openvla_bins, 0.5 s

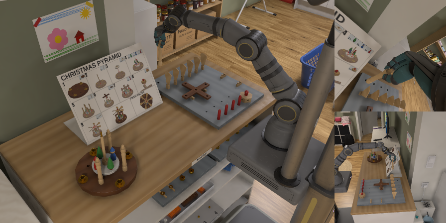R -31 -298 1477, -5 71 70, -50 -63 59, 11, tips 13 27 104, 20 50 105, 5 50 105. Base. Camera 971, 1 -78 -63

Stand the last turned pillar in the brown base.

111 175 50 124 137 130 0 128 128 128 128 128 128 128 128 128 128 128 128
